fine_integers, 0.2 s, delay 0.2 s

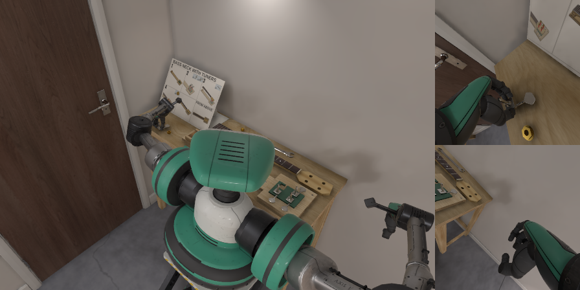R 391 -376 1068, 0 0 -100, 98 22 0, 18, tips 17 24 106, 17 70 108, 7 43 74, -10 41 66, -21 39 59. L 382 784 883, -1 1 -100, 4 -100 -1, 22, tips 15 -29 124, 24 -65 126, 7 -66 125, -10 -40 59, -21 -41 54. Base. Camera -373 -349 1890, 56 51 -65, 67 -74 0
39104,-37631,106826,19582,24503,12,1766,1658,2396,10631,1697,6984,10773,652,4342,7372,-1014,4056,6567,-2109,3948,5922,38171,78400,88284,-31355,-570,143,2217,1457,-2851,12405,2408,-6518,12561,703,-6617,12470,-958,-4000,5924,-2134,-4059,5372,0,0,0

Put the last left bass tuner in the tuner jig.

39083,-37670,106831,19580,24501,18,1805,1650,2412,10631,1760,7006,10773,653,4332,7339,-1018,4057,6576,-2074,3950,5926,38765,73642,95955,-31362,-570,129,746,1792,-5554,11351,2182,-4981,12068,552,-5381,11989,-1051,-4151,5627,-2128,-4152,5094,-10,0,-3
